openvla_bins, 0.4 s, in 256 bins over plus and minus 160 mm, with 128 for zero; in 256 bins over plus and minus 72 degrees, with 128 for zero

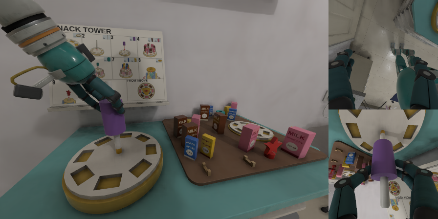R -135 -6 279, 30 63 72, -85 -16 50, 45, tips 0 -31 145, 12 31 147, -12 30 146. L -384 -22 -124, 0 95 31, 82 -18 54, 126, tips 0 75 145, 12 -74 147, -12 -74 147. Base. Head -35 18. Camera 263, 0 -95 -31

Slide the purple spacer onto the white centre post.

128 167 141 128 128 128 61 128 128 128 128 128 128 128 128 128 128 128 128 128 128 128 255 128 128 128 128 128 128 128 128 128 128 128 128 128 128
